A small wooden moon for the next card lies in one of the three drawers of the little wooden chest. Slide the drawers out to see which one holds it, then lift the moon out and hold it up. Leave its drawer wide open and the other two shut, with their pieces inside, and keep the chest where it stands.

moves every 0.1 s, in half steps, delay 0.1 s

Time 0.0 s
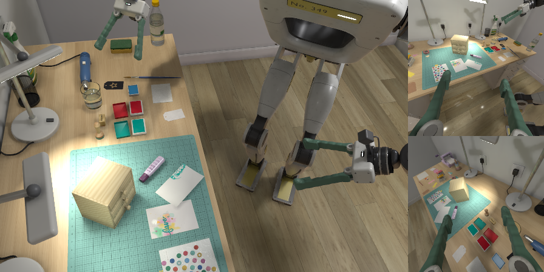C550 R442675479474561425407506537124e475570586 L570681387416548527533505594124e697668396

hold
Re500508510
Re502522527
Re503532535
Re502536537
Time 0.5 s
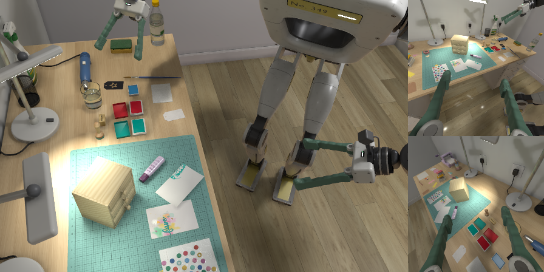C550 R442675479474560425407506537124e475572588 L570681387416548527533505594124e697668396

Re503536535
Re503536531
Re504536529
Re502536529
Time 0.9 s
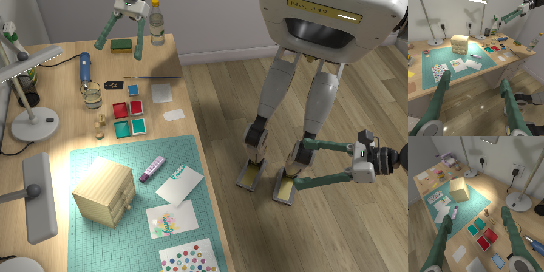C550 R441675479474560425407506537124e475580596 L570681387416548527533505594124e697668396

Re500538526
Re500538524
Re501538522
Re501536520
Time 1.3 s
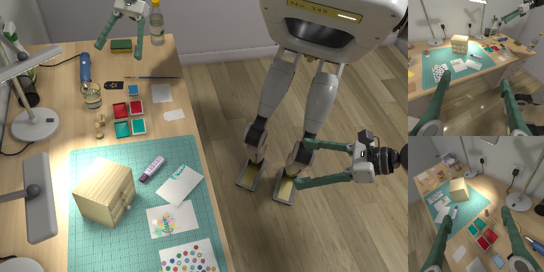C550 R441675479474560425407506536124e476588602 L570681387416548527533505594124e697668396

Re499536518
Re500536516
Re500534514
Re498532512
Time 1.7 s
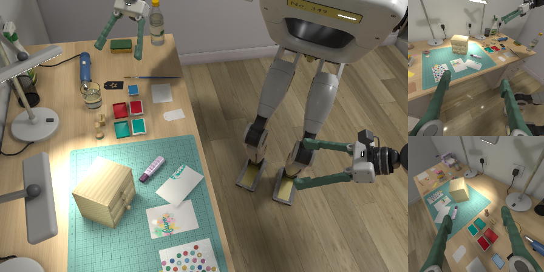C550 R442675479474560425407506536124e476596606 L570680387416548527533505594124e697668396

Re498532512
Re498530510
Re499528508
R499502494500502498460
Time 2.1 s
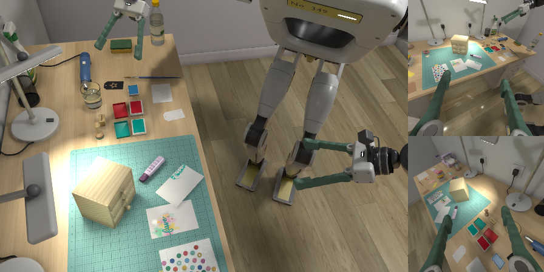C550 R441675479474560425407506537124e476603608 L570681387416548527533505594124e697668396

R497504477498504498460e474518486
R495508455495510495460e451522466
R493510426491516491500e424530442
R496514408490520488460e407548419
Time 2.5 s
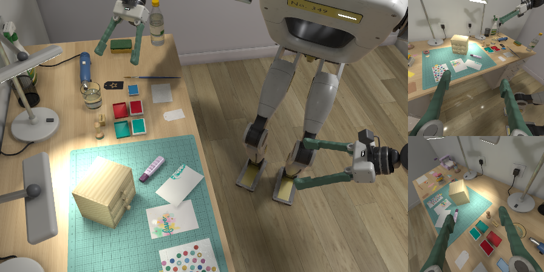C550 R441676473472559424409510541106e470607606 L570680388416548527533505594124e697668396

R503516399490524486460e402552402
R513516401488526486460e408554389
R522518408488526486460
R525518415490524486460
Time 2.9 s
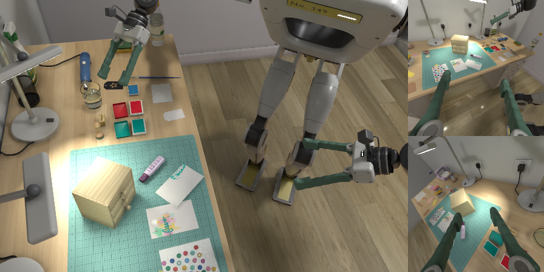C550 R442680452465556425419523554065e450617585 L570681387416548527533505594124e697668396

R526520421490524486469
R530520426490524488500
R531520428490522488500e466560351
R531520432490520488500e481540349
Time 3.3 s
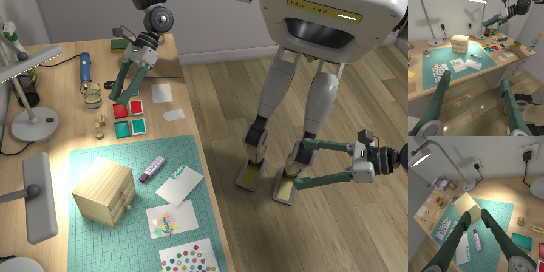C550 R448684435459554427432535565027e437631557 L570681387416548527533505594124e697668396

R530520438492520489500e492518343
R527516443491520491500e503508347
R521512457493516493500e511498376
R517514470497512493500e511480405
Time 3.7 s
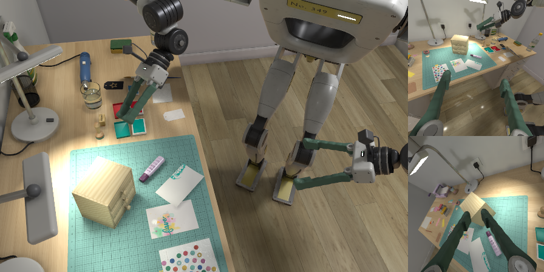C550 R455687422453553429444545570027e435637526 L570680387416548527533505594124e697668396

R512512478497510493500e512450423
R512510478497510495500e514434421
R510510477497510495500e522432422
R512510476497510493500e526438425
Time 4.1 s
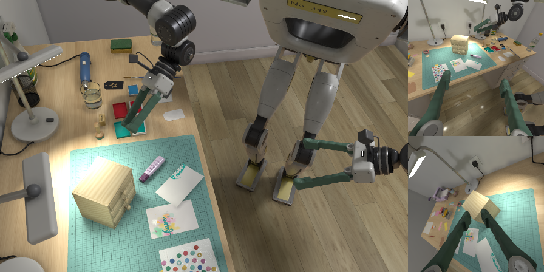C550 R458689416450552431451549572027e438628508 L570680387416548527533505594124e697668396

R512512474497510493500e534438422
R518516464495514491500e554432401
R523520457494518489500e568436385
R526522451494520489500e578452387
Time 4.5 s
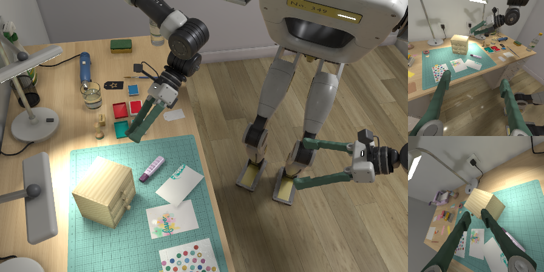C550 R461692410447552433460555574027e445615491 L570680388416548527533505594124e697668396

R527526443490524486500e588466388
R530532438486528484500e600476392
R530536436487530482500e597486408
R526538439487530482500e591496421
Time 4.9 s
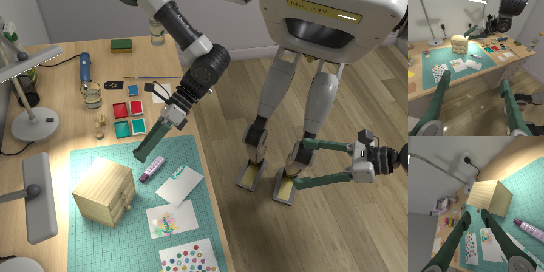C550 R467698397441553439480564574027e464607467 L570681388416548527533505594124e697668396

R517540444487530482500e576506443
R508542449487528482500e549526459
R499540455487528482500e528540474
R492542460487528482500e519546481
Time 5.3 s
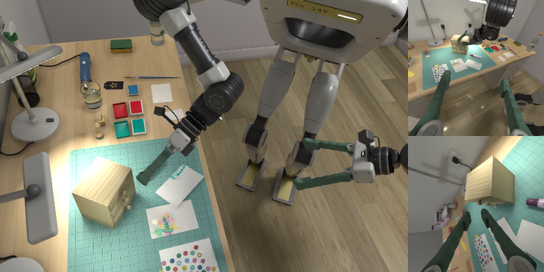C550 R470707385435555447505572569027e480609454 L570681387416548527533505594124e697668396

R491534468488522486500e514536486
R491522478491516491500
R495514491
R498504498498502498500
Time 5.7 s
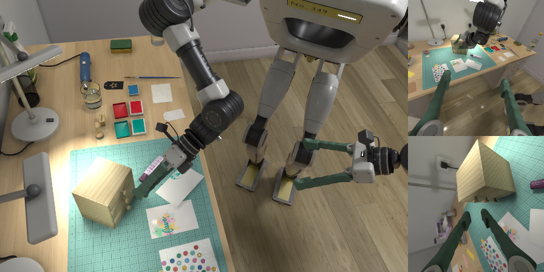C550 R468713380433557453521576562027e483617450 L570681387416548527533505594124e697668396

hold
hold
hold
R486506500
R472514500
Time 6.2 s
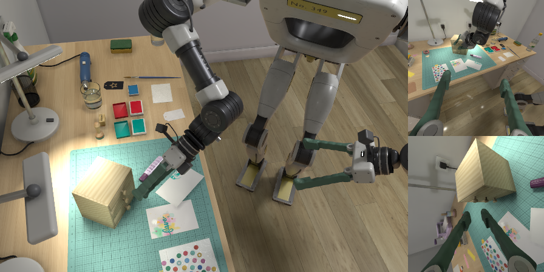C550 R468714379433557453523576561027e483617450 L570681387416548527533505594124e697668396

R463518502
R463514504
R469508505
R477504507
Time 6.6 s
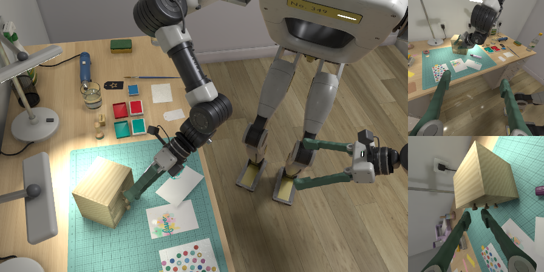C550 R461717380433557453522576561027e479619453 L570681387416548527533505594124e697668396

R487500504e486506510
hold
hold
hold
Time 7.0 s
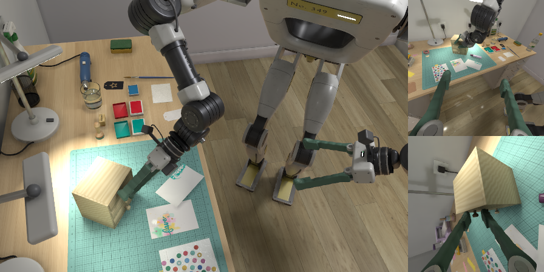C550 R458717381433557453522576561027e476620455 L570681387416548527533505594124e697668396

R500500500500500500484
hold
hold
hold
hold
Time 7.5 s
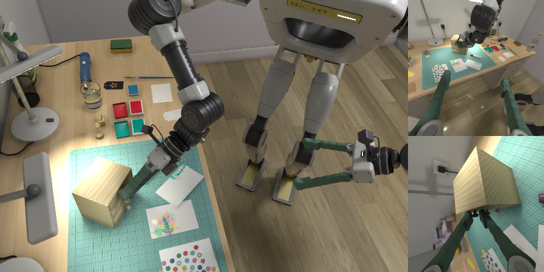C550 R458717381433557453522576561014e476619455 L570680387416548527533505594124e697668396

hold
R502502500500500500497
R506504499
R515506494
R528506490
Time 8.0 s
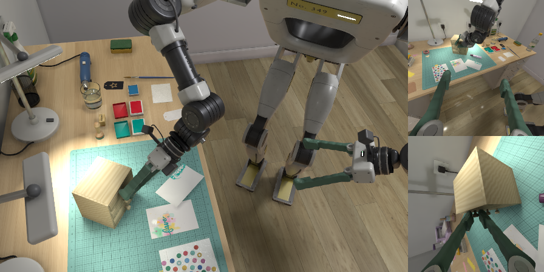C550 R458717380433557453522576561013e476620454 L570680387416548527533505594124e697668396

R539506486
R545506485
R547504483
R547502483
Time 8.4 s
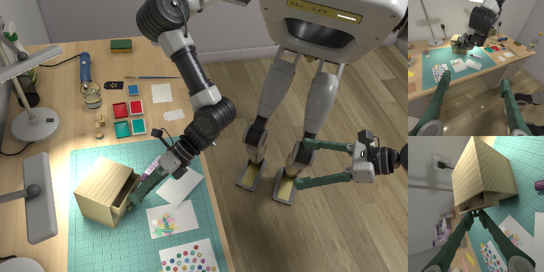C550 R465717378432557453522576561013e481622451 L570681387416548527533505594124e697668396

R541502484
R530502488e526500486
R519502493
hold
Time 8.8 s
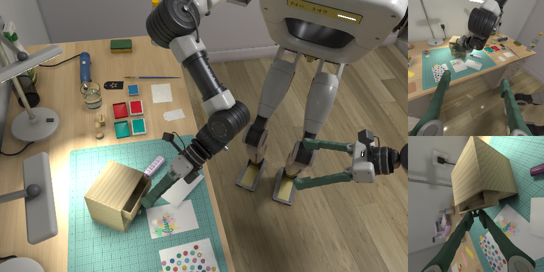C550 R472717375433557453522576561013e487623447 L570680387416548527533505594124e697668396

hold
hold
R491502503
R483504507
R470506512
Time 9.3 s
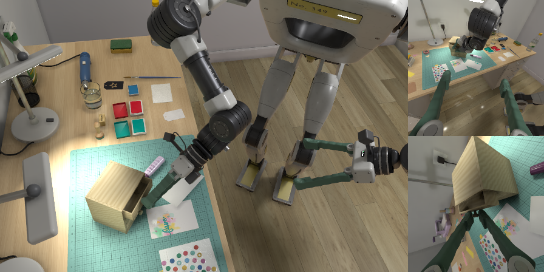C550 R473717375433557453522576561013e488623447 L570680387416548527533505594124e697668396

R459508514
R455508517
R453508517
R455508517
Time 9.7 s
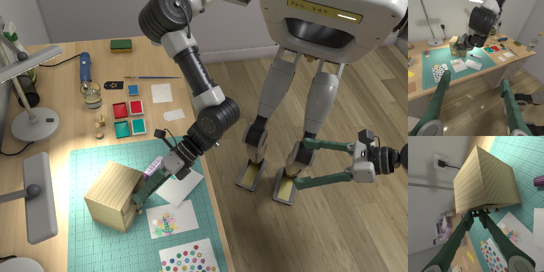C550 R467717377433557453522576561013e482622450 L570680388416548527533505594124e697668396

R457508516e473492518
R466508513
R476508510
R485510506
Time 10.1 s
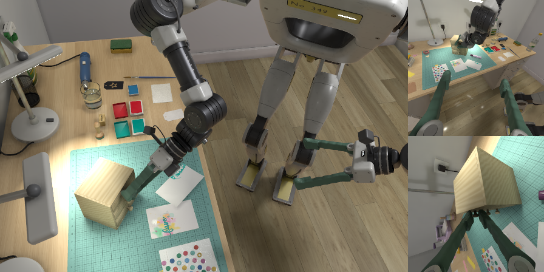C550 R459717380433557453522576561013e477620454 L570680388416548527533505594124e697668396

hold
hold
R496506501502502498514
R500502500
R513502496
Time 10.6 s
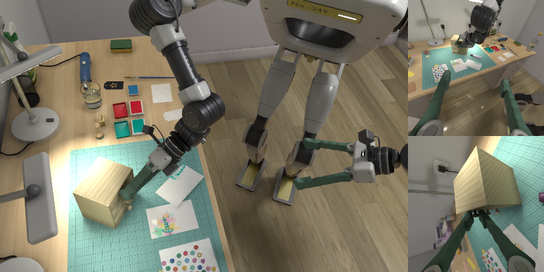C550 R458717380433557453522576561013e476620454 L570680388416548527533505594124e697668396

R526502490504502501500
R536506487510504502500
R536516487516506500500
R522530491524508500500
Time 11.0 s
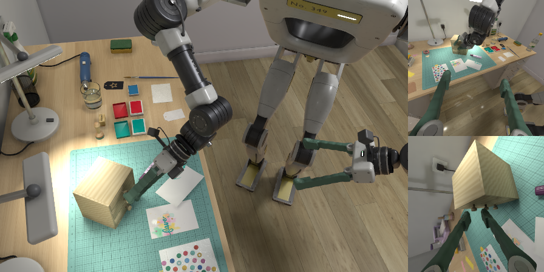C550 R463718379432559456523574563027e481621451 L570680388416548527533505594124e697668396

R507540497528510500500
R498542502528510500500
R491536505526508500500
R478522509518504501500
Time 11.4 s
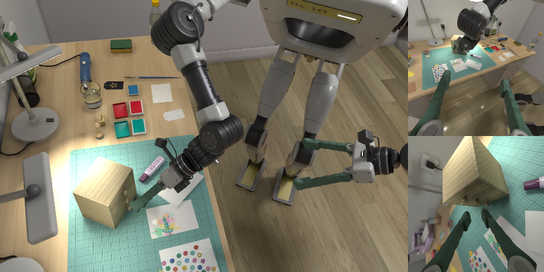C550 R465726378430566473528560575027e491629445 L570681387416548527533505594124e697668396

R470510512510502502500
R468502513504502501500e489494504
R472502512
R485500506
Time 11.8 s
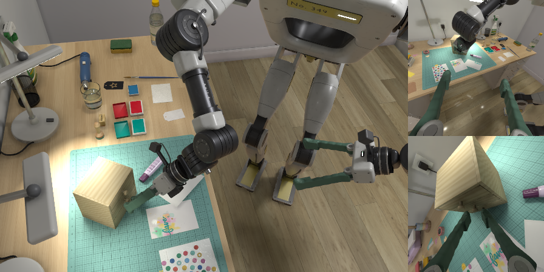C550 R460729380429568481530553579027e493631445 L570680387416548527533505594124e697668396

hold
hold
R500500500500500500485
hold
hold
